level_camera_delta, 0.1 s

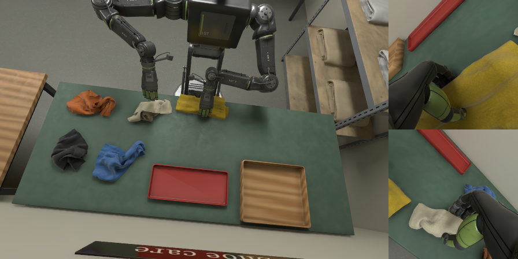R -135 866 508, 0 100 2, 8 2 -100, 47, tips 15 16 124, 21 78 125, 4 78 125, -13 78 122, -27 80 109. L 124 985 482, 0 100 1, 13 -1 99, 58, tips 15 -7 124, 21 -79 126, 4 -80 126, -12 -79 122, -28 -73 109. Base. Camera 1005, 8 94 33, 100 -8 0

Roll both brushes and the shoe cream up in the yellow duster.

R500500500500500500501t500500499i500501500m500500500r500500500 L500500500500500500486t500498500i500499500m500505500r500505500l500505500 B500500500
